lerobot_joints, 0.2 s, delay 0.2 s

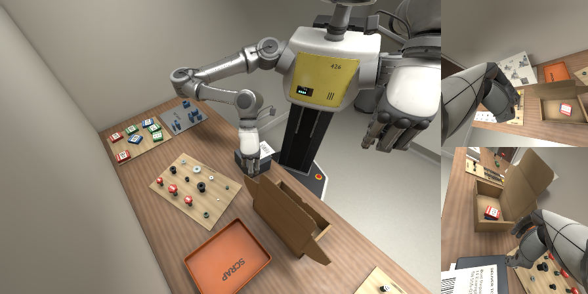R joints 62 62 -61 141 49 -78 68, 534 -121 126, 1 0 -100, 90 43 1, 54, tips 13 16 134, 26 85 135, 7 85 136, -11 44 71. L joints 106 60 -59 110 86 -97 73, 613 132 442, 0 0 -100, -100 0 0, 0, tips 23 -48 86, 18 -52 135, 6 -47 80, -11 -44 72. Torso joints 705. Base. Camera 962 27 748, -55 -36 -75, -47 88 -8
{"right_j1.pos": 61.5, "right_j2.pos": 61.8, "right_j3.pos": -60.7, "right_j4.pos": 141.2, "right_j5.pos": 48.8, "right_j6.pos": -77.8, "right_j7.pos": 67.5, "right_grip.pos": 52, "right_thumb_x.pos": 12.8, "right_thumb_y.pos": 15.6, "right_thumb_z.pos": 133.9, "right_index_x.pos": 25.5, "right_index_y.pos": 85.4, "right_index_z.pos": 135.4, "right_middle_x.pos": 6.6, "right_middle_y.pos": 85.4, "right_middle_z.pos": 135.5, "right_ring_x.pos": -10.7, "right_ring_y.pos": 43.8, "right_ring_z.pos": 70.8, "left_j1.pos": 105.7, "left_j2.pos": 60.3, "left_j3.pos": -59.1, "left_j4.pos": 110.4, "left_j5.pos": 85.9, "left_j6.pos": -97.3, "left_j7.pos": 73.1, "left_grip.pos": 0, "left_thumb_x.pos": 22.6, "left_thumb_y.pos": -48.2, "left_thumb_z.pos": 86.4, "left_index_x.pos": 18.4, "left_index_y.pos": -52.3, "left_index_z.pos": 134.7, "left_middle_x.pos": 6.3, "left_middle_y.pos": -47.1, "left_middle_z.pos": 80.4, "left_ring_x.pos": -11.0, "left_ring_y.pos": -43.6, "left_ring_z.pos": 71.7, "t1.pos": 705.1, "forward.pos": 0.0, "left.pos": 0.0, "turn_left.pos": 0.0}

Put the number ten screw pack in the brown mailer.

{"right_j1.pos": 55.5, "right_j2.pos": 74.4, "right_j3.pos": -56.4, "right_j4.pos": 140.3, "right_j5.pos": 50.3, "right_j6.pos": -74.5, "right_j7.pos": 70.1, "right_grip.pos": 52, "right_thumb_x.pos": 13.0, "right_thumb_y.pos": 15.6, "right_thumb_z.pos": 133.9, "right_index_x.pos": 25.5, "right_index_y.pos": 84.8, "right_index_z.pos": 135.5, "right_middle_x.pos": 6.5, "right_middle_y.pos": 85.4, "right_middle_z.pos": 135.5, "right_ring_x.pos": -10.7, "right_ring_y.pos": 43.7, "right_ring_z.pos": 70.3, "left_j1.pos": 105.8, "left_j2.pos": 60.3, "left_j3.pos": -59.2, "left_j4.pos": 110.4, "left_j5.pos": 85.8, "left_j6.pos": -97.3, "left_j7.pos": 73.1, "left_grip.pos": 0, "left_thumb_x.pos": 22.6, "left_thumb_y.pos": -48.4, "left_thumb_z.pos": 86.9, "left_index_x.pos": 18.2, "left_index_y.pos": -52.0, "left_index_z.pos": 134.7, "left_middle_x.pos": 6.3, "left_middle_y.pos": -47.1, "left_middle_z.pos": 80.3, "left_ring_x.pos": -11.0, "left_ring_y.pos": -43.6, "left_ring_z.pos": 71.6, "t1.pos": 704.8, "forward.pos": 0.0, "left.pos": -0.2, "turn_left.pos": 0.0}
